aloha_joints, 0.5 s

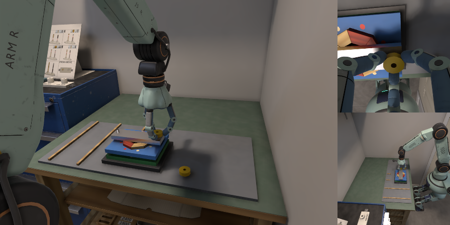R joints 7 9 113 2 48 116, 396 -52 100, -1 0 -100, -57 -82 0, 26, tips 0 -21 146, 19 10 146, -18 11 146. Torso joints 190. Base. Camera -138 -256 417, 87 27 -41, 28 -96 -4
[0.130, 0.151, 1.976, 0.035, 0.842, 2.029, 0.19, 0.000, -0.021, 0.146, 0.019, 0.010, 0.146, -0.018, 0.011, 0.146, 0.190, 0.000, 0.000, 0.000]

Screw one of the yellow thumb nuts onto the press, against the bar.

[0.132, 0.147, 1.979, 0.040, 0.838, 2.897, 0.23, 0.000, -0.025, 0.147, 0.023, 0.012, 0.146, -0.021, 0.013, 0.146, 0.190, 0.000, 0.000, 0.000]
